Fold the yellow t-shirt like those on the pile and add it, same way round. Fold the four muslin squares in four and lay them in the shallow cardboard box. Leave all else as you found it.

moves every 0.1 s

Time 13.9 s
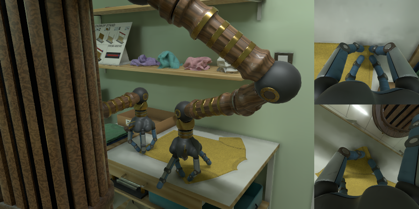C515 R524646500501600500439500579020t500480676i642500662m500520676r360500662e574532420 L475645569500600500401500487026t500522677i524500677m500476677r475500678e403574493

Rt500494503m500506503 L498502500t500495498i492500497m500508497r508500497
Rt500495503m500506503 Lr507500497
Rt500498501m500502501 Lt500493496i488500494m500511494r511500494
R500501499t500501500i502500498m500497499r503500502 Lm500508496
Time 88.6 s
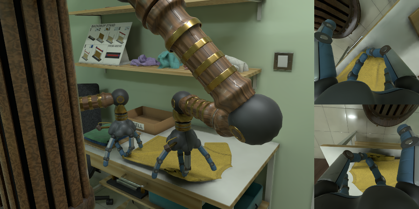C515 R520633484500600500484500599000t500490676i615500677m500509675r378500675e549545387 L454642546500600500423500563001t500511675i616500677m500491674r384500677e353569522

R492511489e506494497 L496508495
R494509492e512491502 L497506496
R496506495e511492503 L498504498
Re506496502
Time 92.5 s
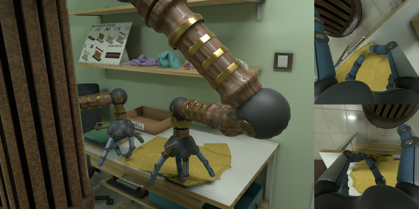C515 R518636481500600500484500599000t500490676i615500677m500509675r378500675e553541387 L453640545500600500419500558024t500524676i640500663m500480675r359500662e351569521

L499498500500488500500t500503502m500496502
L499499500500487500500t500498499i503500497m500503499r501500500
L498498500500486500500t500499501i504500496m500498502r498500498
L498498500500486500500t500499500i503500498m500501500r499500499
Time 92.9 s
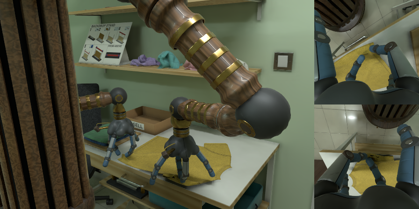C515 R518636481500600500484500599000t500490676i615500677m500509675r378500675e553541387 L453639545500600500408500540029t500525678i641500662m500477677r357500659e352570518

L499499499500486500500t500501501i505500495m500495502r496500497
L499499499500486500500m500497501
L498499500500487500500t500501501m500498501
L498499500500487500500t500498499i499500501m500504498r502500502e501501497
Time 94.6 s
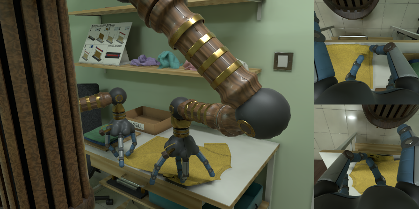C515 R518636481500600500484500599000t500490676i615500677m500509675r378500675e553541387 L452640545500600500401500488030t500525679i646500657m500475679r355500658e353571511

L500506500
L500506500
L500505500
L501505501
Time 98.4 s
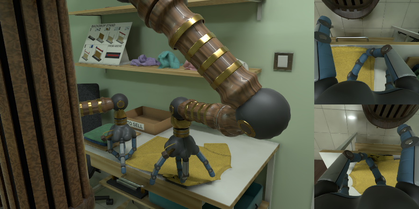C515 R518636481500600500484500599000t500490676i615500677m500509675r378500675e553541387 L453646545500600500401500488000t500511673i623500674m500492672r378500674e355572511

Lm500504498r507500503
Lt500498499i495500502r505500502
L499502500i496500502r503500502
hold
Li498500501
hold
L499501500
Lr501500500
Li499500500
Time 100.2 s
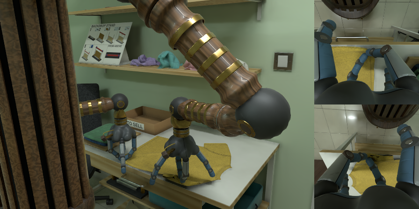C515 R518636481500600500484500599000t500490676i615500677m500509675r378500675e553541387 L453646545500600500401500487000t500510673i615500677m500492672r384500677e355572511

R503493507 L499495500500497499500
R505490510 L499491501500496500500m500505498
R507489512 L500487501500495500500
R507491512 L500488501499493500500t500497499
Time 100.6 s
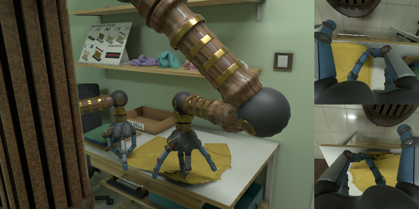C515 R521632486500600500484500599000t500490676i615500677m500509675r378500675e554542390 L453642546500600500402500480000t500511674i615500677m500493672r384500677e355572510

R507494512 L501492502499492501500m500505497
R506496511 L501495503498490502500t500496498
R506498511 L502496503498488503500
R507498511 L502496503498488504500m500506497
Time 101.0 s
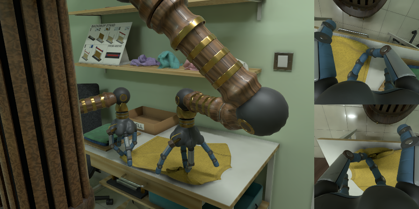C515 R524631492500600500484500599000t500490676i615500677m500509675r378500675e555543394 L454640547497600497407496464000t500510674i615500677m500493672r384500677e360573508

R506498510 L502496503498488504500
R506498510 L502496504497488503500t500496498
R505499509 L502497504497489503500t500495498
R505499509 L502498504498489504500
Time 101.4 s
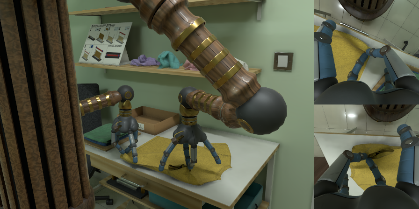C515 R527631496500600500483500599000t500490676i615500677m500509675r378500675e556543397 L455639549493599492415489448000t500509674i615500677m500494672r384500677e367575507

R505499509 L503498505498488504500
R505498508e498504506 L503498505498488504500t500496498m500505497
R504499507 L504498505498489503500
R503499506 L503498505498490503500
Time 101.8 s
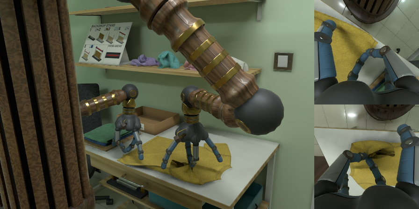C515 R530630500500600500484500599000t500490676i615500677m500509675r378500675e556545400 L457638551489599487427483434000t500509675i615500677m500494672r384500677e375576506

R503499505 L502499505498491503500m500506497
R501499503 L502500504499494501500t500502504i531500481m500494507r470500480
L500500501
R499499500 Lt500500503m500497505
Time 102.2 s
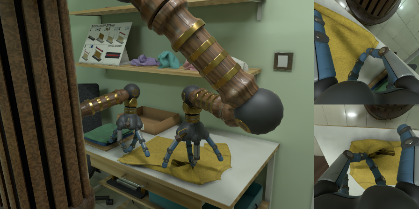C515 R531630501500600500483500599000t500490676i615500677m500509675r378500675e556545401 L458638552488598484432481429003t500511679i642500661m500489679r359500661e379576506

L499499500500500500500t500496501m500503501
Lt500495500m500506500
L499500500t500495497i501500499m500508496r500500501
Lt500491495i498500501m500513492r504500504
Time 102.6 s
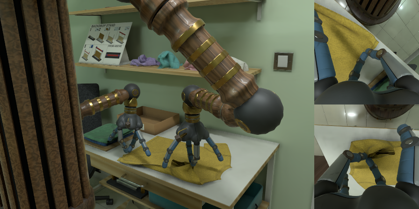C515 R531630501500600500484500599000t500490676i615500677m500509675r378500675e556545401 L458638552488598484432480429000t500508679i644500660m500492679r354500658e379576506

L498500499500502499500t500493496i499500501m500510494r504500504
L498500498501504498500t500497498i503500497m500505497r501500501
L497499496502507498500t500506500i505500496m500494500r497500498
L496499495502510497500i505500496m500495500r497500497
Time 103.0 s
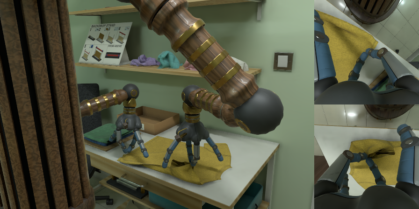C515 R531630501500600500484500599000t500490676i615500677m500509675r378500675e556545401 L457638551489599487426483435000t500510679i643500660m500491678r356500660e376576506

L497500496502512496500t500506500m500493500
L496501496502512497500m500497500
L497500496503511497500t500506500i502500498m500493500
L497500496503511496500t500502500m500498500
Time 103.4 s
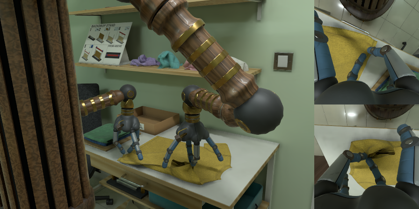C515 R531630501500600500484500599000t500490676i615500677m500509675r378500675e556545401 L456638550492599493415490449013t500517679i644500659m500484678r354500657e370576506

L496501495502512496500t500505500m500493500
L496501495502512497500t500502500m500498500
L497501496502511497500t500506500m500493500
L498501497502511497500t500502500m500498501
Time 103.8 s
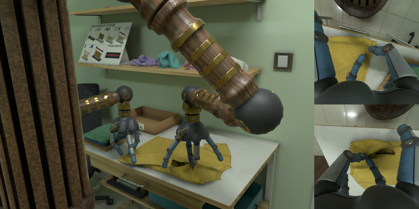C515 R531630501500600500484500599000t500490676i615500677m500509675r378500675e556545401 L456639548496600497406495465023t500522679i644500659m500479678r354500657e364574507

L497502497502511496500t500506500m500493501
L497502496502511496500t500507500m500493500
L497504496502509498500
L498506497501507499500m500496500
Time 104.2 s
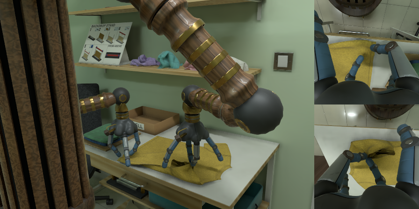C515 R530630501500600500484500599000t500490676i615500677m500509675r378500675e556545401 L455640546500600500402500480036t500529679i644500659m500473678r354500657e359573508

L498509497500505500500
L498510498500504500500
L498509498500503499500e497499504
L499506498500502499500e498499504
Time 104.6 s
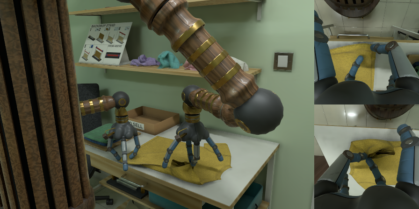C515 R531630501500600500484500599000t500490676i615500677m500509675r378500675e556545401 L455645546500600500401500486038t500529679i644500659m500471679r354500657e357573509

L499503499
L499501500500501500500
hold
hold
hold
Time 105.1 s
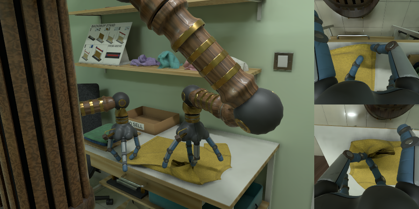C515 R531630501500600500484500599000t500490676i615500677m500509675r378500675e556545401 L455645546500600500401500487037t500529679i644500659m500472678r354500657e357572509

hold
hold
L499501499t500500501m500499501
L499502499
L499502500m500499501
L499503500
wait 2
Lm500498501
Lt500501500
L499502500
Lt500499500i502500498m500500501
Lt500495498i501500499m500505498r502500502
L498503499t500492497i497500502m500510496r507500506
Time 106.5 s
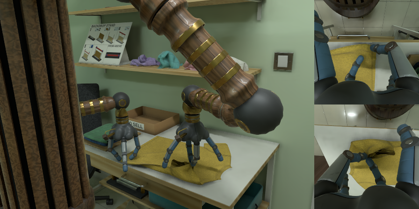C515 R531630501500600500484500599000t500490676i615500677m500509675r378500675e556545402 L455645546500600500401500487033t500527678i643500660m500474678r354500658e357573509

Lt500491496i493500505m500512494r507500506
Lt500495498i492500506m500507497r508500506
L499501500t500499500i495500504m500502500r508500506
L499501500t500502502i498500501m500497502r508500506
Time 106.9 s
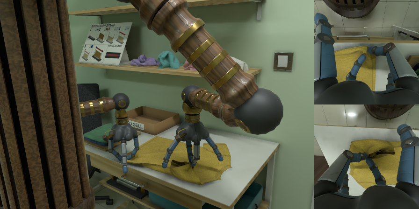C515 R531630501500600500484500599000t500490676i615500677m500509675r378500675e556545401 L455646545500600500401500487016t500519675i630500670m500483674r364500665e357573509

L499501500t500503502i501500499m500496502r508500505
L500502500t500504503i503500498m500495503r507500504
Li502500499r503500502
L499503500t500505503i503500497m500495503r497500498
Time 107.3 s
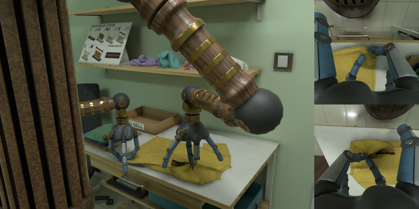C515 R531630501500600500484500599000t500490676i615500677m500509675r378500675e556545401 L455646545500600500401500487019t500519676i633500668m500481676r372500671e357573509

Lt500504502i506500495r494500496
Lt500503502i507500494m500498502r493500496
L499503500t500502501i507500495m500499501r498500498
L499502500t500499500i505500496m500502499r502500501
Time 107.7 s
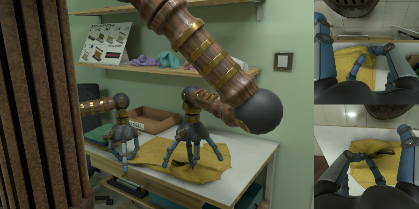C515 R531630501500600500484500599000t500490676i615500677m500509675r378500675e556545402 L455646545500600500401500487019t500520676i634500667m500481676r365500667e357573509

Lt500495498i502500498m500508496
Lt500490495i499500501m500516491r507500504
L498502500t500486491i498500501m500522486r508500505
Lt500489494i499500501m500516490r508500505
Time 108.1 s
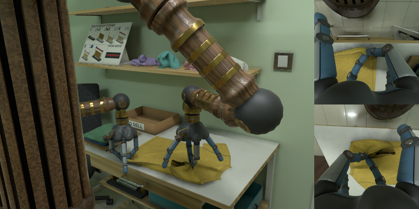C515 R531630501500600500484500599000t500490676i615500677m500509675r378500675e556545401 L455647546500600500401500487000t500512672i632500669m500492670r372500671e357573509

L499501499t500493496i499500501m500510494r508500504
L499502499t500494497m500509495r508500504
L499503500t500494497i500500499m500509495r507500503
Lt500495498i499500500m500507497
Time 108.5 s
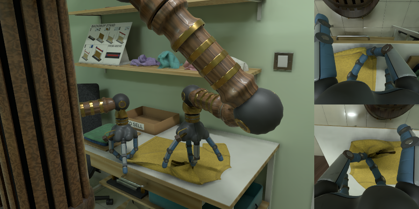C515 R531630501500600500484500599000t500490676i615500677m500509675r378500675e556545401 L455647546500600500401500487000t500512673i630500671m500492670r382500676e357572509

Lt500497500i497500502m500503500
Lt500495499i493500504m500505499
Li494500504r501500501
L500503500t500492496i498500501m500512493
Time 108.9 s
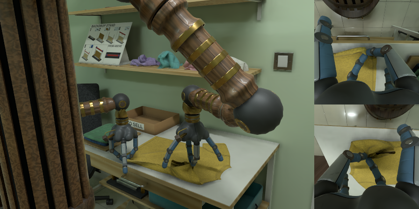C515 R531630501500600500484500599000t500490676i615500677m500509675r378500675e556545402 L455646546500600500401500487000t500511674i624500674m500491672r383500676e357573509

Lt500491495i499500500m500513492
L499503500t500488493m500518488
Lt500486492i498500501m500521486
Lt500486491i496500502m500521485
hold
L499502500m500522485
Li498500501
L499503500i498500501
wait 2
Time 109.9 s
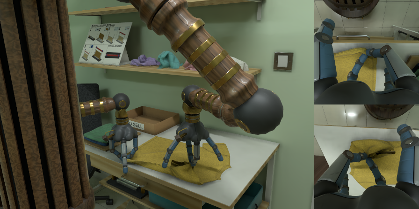C515 R531630501500600500484500599000t500490676i615500677m500509675r378500675e556545401 L455646546500600500401500487000t500510674i616500677m500491673r384500677e357573509

Li499500500
hold
Li499500500
Li499500500
L499501500500499500500
R500499502 L499497501500497500500
R502499505 L500491502500495499500m500522484
R503499507 L501487502499493500500
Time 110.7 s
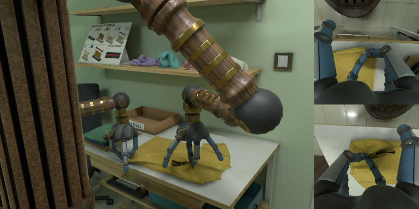C515 R531630502500600500484500599000t500490676i615500677m500509675r378500675e556545402 L455644546500600500401500483000t500510674i616500677m500491673r384500677e357573509

R504499507 L501487503499491501500
R504500506 L502491504499488502500
R503500506 L503494504498487503500
R502500505 L503496504498488503500
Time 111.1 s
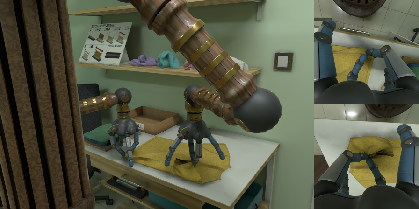C515 R533630505500600500484500599000t500490676i615500677m500509675r378500675e557546405 L456640548498600498406497466000t500510674i616500677m500491673r384500677e363574507

R502500505 L502497505498488503500
R502500505 L502497505498487503500
R502500504 L502497505498487503500
R503500504 L503498505498487503500
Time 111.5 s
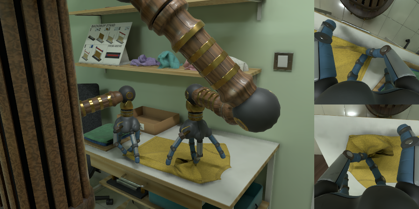C515 R535631507500600500483500599000t500490676i615500677m500509675r378500675e557546407 L457639550494600493415491449000t500510674i616500677m500491673r384500677e369575506

R503501504 L503498504498488503500
R502501504 L503498505499488503500
R502500505 L502499505499487503500
R503500506 L502499504498487503500
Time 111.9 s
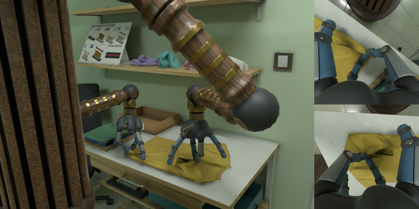C515 R536631510500600500484500599000t500490676i615500677m500509675r378500675e557546409 L459639552491599489427486433000t500510674i616500677m500491673r384500677e376576506

R504501506 L502500505497488503500
R504501506 L503500505497488502500
R503501506 L502500505496488502500
R504502507 L502500506496488502500
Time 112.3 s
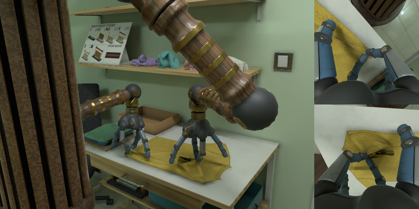C515 R538632512500600500483500599000t500490676i615500677m500509675r378500675e557546412 L460639554490598482442480421000t500510674i616500677m500491673r384500677e382577506

R505502508 L502501505496488502500
R504502508 L502500505495488502500
R505502508 L502501505495488502500
R505503509 L502501505496488502500
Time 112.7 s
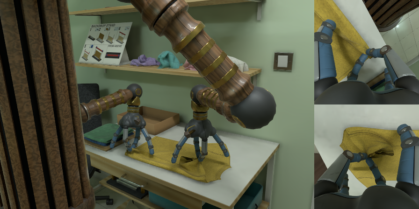C515 R541633516500600500484500599000t500490676i615500677m500509675r378500675e558547415 L462639556491596473458472414000t500510674i616500677m500491673r384500677e389577507

R505503509 L501501505496488502500
R505503509 L502501505496488502500
R505503508 L501501505496488502500
R505503508 L501501505496488502500
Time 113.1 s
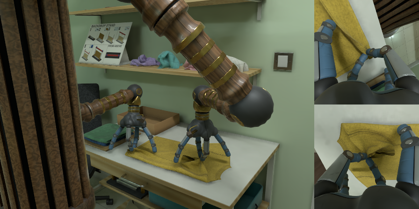C515 R544635520500600499484500599000t500490676i615500677m500509675r378500675e558547419 L463640558494594465476465410000t500510674i616500677m500491673r384500677e394576509

R505502509 L502501505495488502500
R505503508 L501502505494488502500
R505504508 L501502505494488501500
R505504508 L500502504494489500500
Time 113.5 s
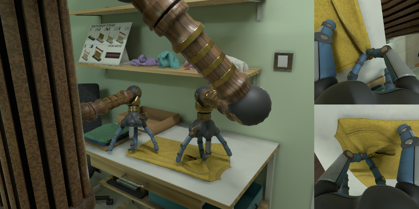C515 R546637524500600500483500599000t500490676i615500677m500509675r378500675e558547423 L464640560499590456494456410000t500510674i616500677m500491673r384500677e398576511

R504504507 L500502504494489500500
R504504507 L501501504495490500500e506499507
R503503506 L500501503495492500500e504499507
R502502504 L499501502496494500500
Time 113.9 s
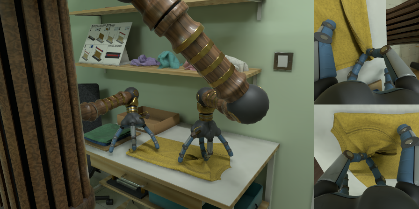C515 R549639528500600499484500599000t500490676i615500677m500509675r378500675e558548426 L465641562505586449508449415000t500510674i616500677m500492673r384500677e400575513

R501501503 L499501501498496500500
L499500500
L499499500500499500500
hold
